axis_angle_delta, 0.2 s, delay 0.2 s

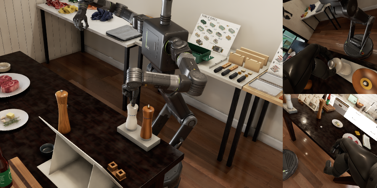R 372 -400 302, -16 19 -97, 76 64 0, 15, tips 17 26 107, 18 68 107, 6 44 74, -10 40 66, -21 39 60. L 358 376 202, 0 0 -100, 31 95 0, 32, tips 15 -23 125, 23 -70 125, 6 -70 126, -10 -40 65, -21 -39 58. Base. Camera 941 1566 1056, -40 -76 -52, -90 43 7

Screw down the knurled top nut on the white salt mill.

right position: -0.1 0.1 0.1; rotation: -0.08 -1.00 -0.02 0.1; gripper: 1.5; thumb: 0.0 0.0 0.0; index: 0.0 0.0 0.0; middle: 0.0 0.0 0.0; ring: 0.0 0.0 0.0; little: 0.0 0.0 0.0
left position: -0.1 0.0 0.0; rotation: 0.00 0.00 1.00 46.3; gripper: 3.2; thumb: 0.0 0.0 0.0; index: 0.0 0.0 0.0; middle: 0.0 0.0 0.0; ring: 0.0 0.0 0.1; little: 0.0 0.0 0.1
base: 0.0 0.0 0.0
